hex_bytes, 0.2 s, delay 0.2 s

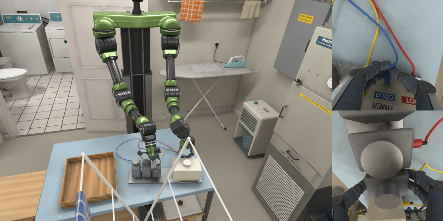R -21 954 861, 22 97 1, -5 0 100, 63, tips 0 -41 145, 12 39 147, -12 39 147. L 146 972 943, -9 99 -11, 99 9 6, 0, tips 0 12 143, 12 -2 145, -12 -10 146. Base. Camera 1889, 2 55 83, 100 -4 0

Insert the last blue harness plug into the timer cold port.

8038147FF8008008009D780080080080081280180080D8017DC803804800800800FFF800800800800800800800800800800800800
